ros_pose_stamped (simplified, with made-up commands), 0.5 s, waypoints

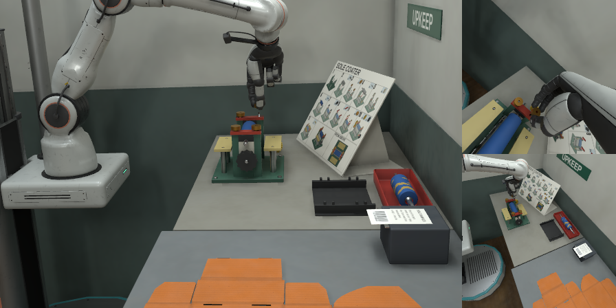R 607 137 189, 1 0 -100, -15 99 0, 17, tips 21 47 176, 34 84 178, 9 85 178, -14 61 79, -31 60 72. Base. Camera 669 -1569 532, -9 96 -28, 100 8 -5
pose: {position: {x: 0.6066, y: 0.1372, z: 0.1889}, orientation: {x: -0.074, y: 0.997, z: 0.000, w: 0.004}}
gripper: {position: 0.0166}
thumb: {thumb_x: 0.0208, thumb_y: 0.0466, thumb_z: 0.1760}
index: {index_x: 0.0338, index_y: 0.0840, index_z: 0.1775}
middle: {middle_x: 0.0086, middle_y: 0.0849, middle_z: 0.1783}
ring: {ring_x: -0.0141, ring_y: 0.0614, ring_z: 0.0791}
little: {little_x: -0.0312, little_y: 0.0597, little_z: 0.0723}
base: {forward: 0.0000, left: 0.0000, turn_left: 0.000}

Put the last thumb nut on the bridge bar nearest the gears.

pose: {position: {x: 0.6068, y: 0.1373, z: 0.1833}, orientation: {x: -0.072, y: 0.997, z: 0.006, w: 0.013}}
gripper: {position: 0.0017}
thumb: {thumb_x: 0.0219, thumb_y: 0.0606, thumb_z: 0.1723}
index: {index_x: 0.0326, index_y: 0.0784, index_z: 0.1758}
middle: {middle_x: 0.0082, middle_y: 0.0769, middle_z: 0.1743}
ring: {ring_x: -0.0144, ring_y: 0.0619, ring_z: 0.0788}
little: {little_x: -0.0304, little_y: 0.0590, little_z: 0.0729}
base: {forward: -0.0001, left: 0.0001, turn_left: 0.000}
